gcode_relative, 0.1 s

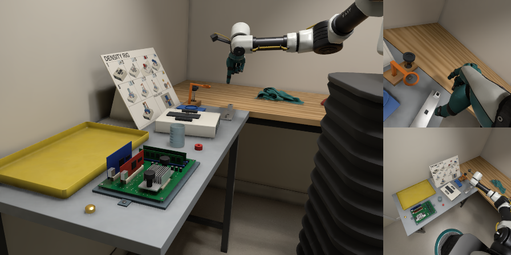R 351 -704 158, 9 0 -100, -9 -100 -1, 57, tips 15 -2 124, 15 95 125, 6 43 75, -10 40 67, -21 39 60. Base. Camera 426 657 396, 6 -94 -33, -100 -7 4

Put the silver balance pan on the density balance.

G91 G1 X-3.8 Y-4.3 Z-14.7 A-0.1 B0.3 C-1.1 S41.1
M100 (thumb) 0.0 4.8 -0.1
M100 (index) -0.3 -4.6 -0.2
